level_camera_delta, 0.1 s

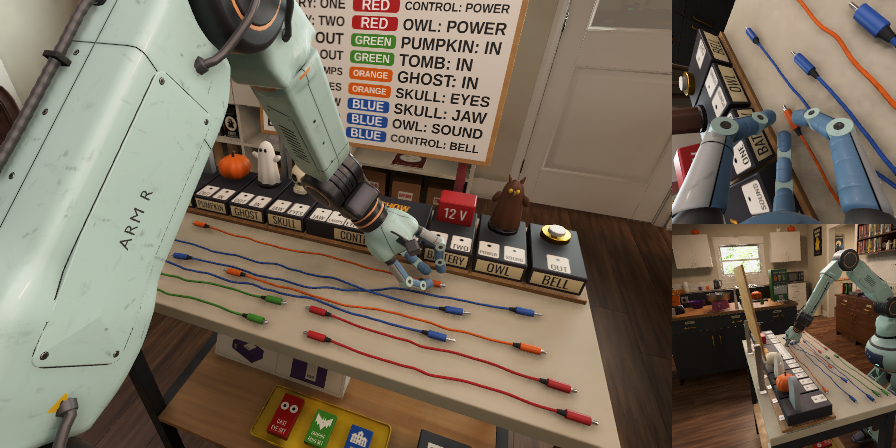R 167 460 521, 69 72 -5, -72 69 8, 22, tips 0 -19 147, 16 10 147, -16 10 147. Base. Camera 491, 0 56 83, 100 0 0

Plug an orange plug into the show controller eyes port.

R503505500500500500501i500500500m500500500 B500500500
